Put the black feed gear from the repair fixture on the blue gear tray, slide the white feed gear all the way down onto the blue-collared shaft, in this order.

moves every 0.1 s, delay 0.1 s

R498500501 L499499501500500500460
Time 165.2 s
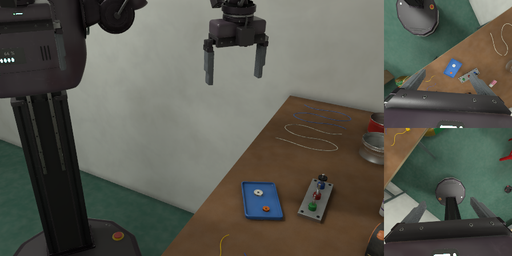C529 R422563424500600500407500464110e342479428 L526574443500600500593500536110e500494514

L502501500500504500460
L508504499500509500460
R499499500 L517509498500516500500
L527513496500524500460
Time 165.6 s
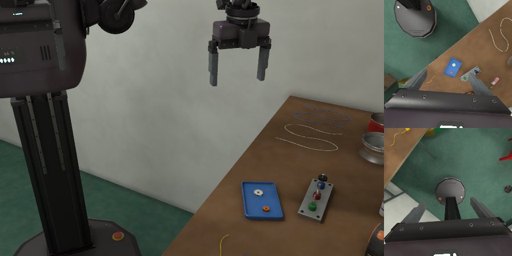C529 R422563425500600500407500464110e342479428 L529576442499600500596500527096e501494513

L533516496500530499460
L535517495499533499460e511508480
L535517495499534500500e513511479
L536518496500533500500e514513476
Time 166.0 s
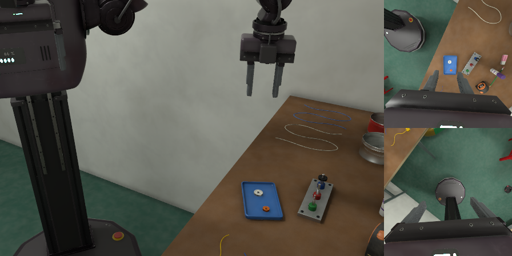C529 R422563424500600500407500464110e342479428 L543583440499600500598501481038e503496505

L536519495500533499500e511512474
L536521495499534499500
L536522495499534499500
L536525495499534499500
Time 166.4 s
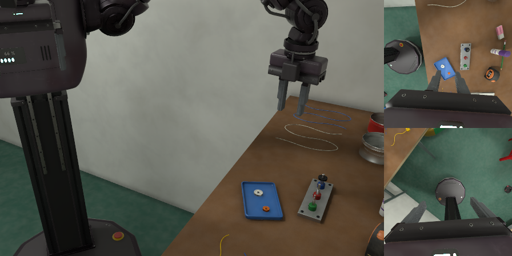C529 R422563424500600500407500464110e342479428 L560593437499600500576501435034e508501494

L535529495500533499500
L533533495500531499500
L528537496499527499500
L522541497499521499500
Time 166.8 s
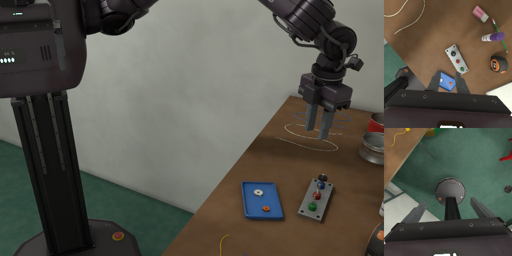C529 R422563424500600500407500464110e342479428 L576606435500600501537501407034e512509480

L514539498499514499500
L507532500499507500500
L501522500499503500500
L499512500
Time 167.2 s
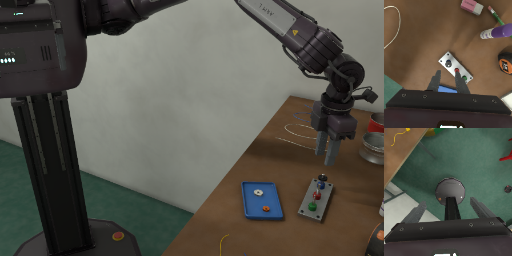C529 R422563424500600500407500464110e342479428 L582623434499600500520501402034e516522474

L498505500
hold
hold
hold
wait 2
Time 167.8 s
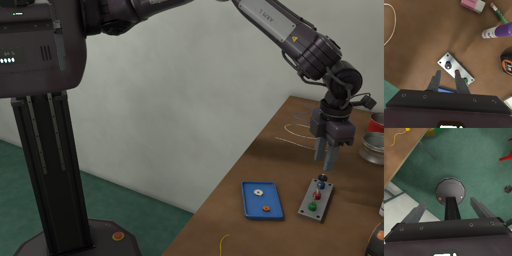C529 R422563424500600500407500464110e342479428 L582625434499600500519500402034e517524474

L497497502
hold
hold
hold
L502504501
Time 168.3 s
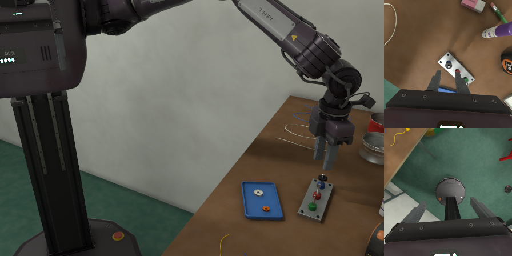C529 R422563424500600500407500464110e342479428 L581625434500600500519500402034e516523474

L505509501
L504513502
L501513501
L499514501
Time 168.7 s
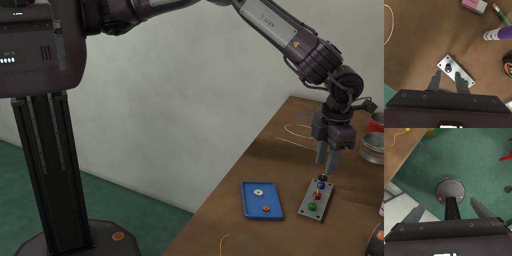C529 R422563424500600500407500464110e342479428 L583629434499600500519500402034e517527473

L498513501
L498510501
L498506500e499505494
L499502500
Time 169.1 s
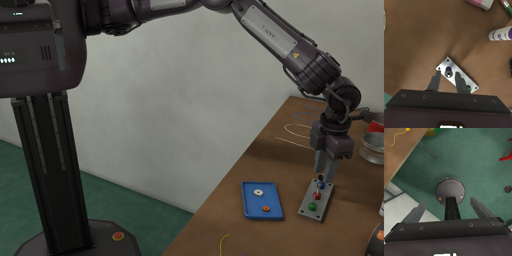C529 R422563424500600500407500464110e342479428 L583635435499600500519500402034e518531472

hold
hold
L498499501500500499466
hold
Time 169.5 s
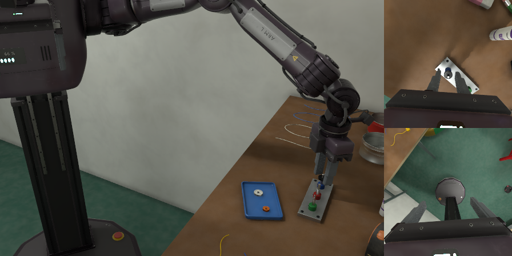C529 R422563424500600500407500464110e342479428 L583636434500600500519500402034e518531471

L498498501500500500500
hold
hold
hold
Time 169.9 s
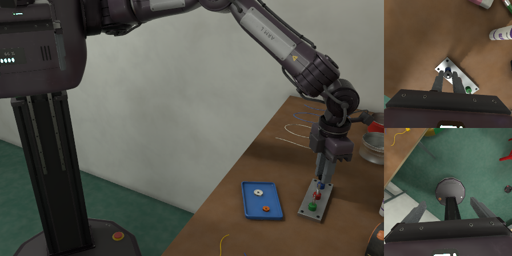C529 R422563424500600500407500464110e342479428 L583636434500600500519500402021e518531471

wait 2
L499494502
L499489502
L499485502
L497483501
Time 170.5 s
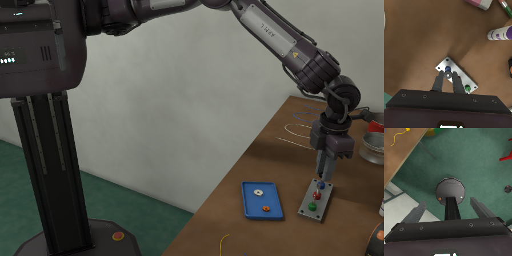C529 R422563424500600500407500464110e342479428 L583633434500600500519500402021e517529472

L489481498500501500500
L478481493500502500500
L466488487500504500500
L457497484500505500500
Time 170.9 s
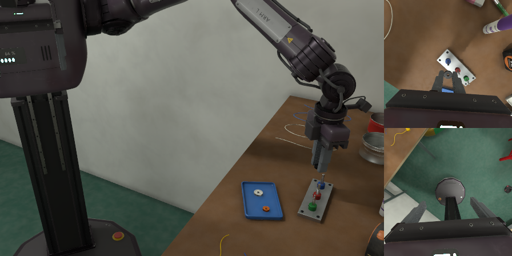C529 R422563425500600500407500464110e342479428 L577626432500600500517500401021e516522473

L453502484500505500500
L453503483500505500500e498493504
L453503483500505500500e501499505
L454504485500505500500e502502503
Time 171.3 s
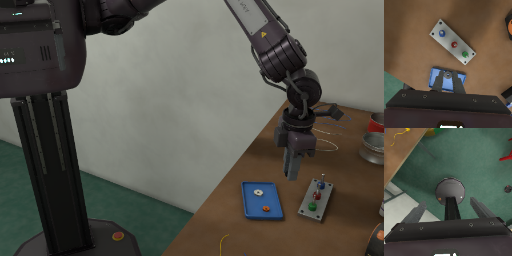C529 R422563424500600500407500464110e342479428 L557627425500600500509500400021e513514475

L457510485500505500500e502505498
L463518487500504501500e501508489
L476523492500503501500e501512486
L488524496
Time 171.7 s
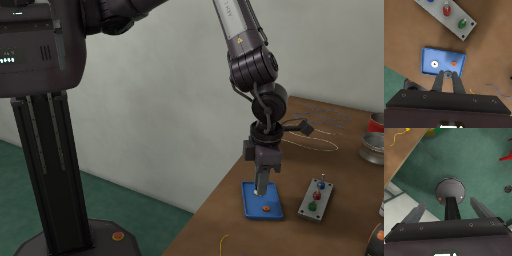C529 R422563424500600500407500464110e342479428 L540633419500600500503500400021e513515475

L496517500
L498508501
L499502501
hold
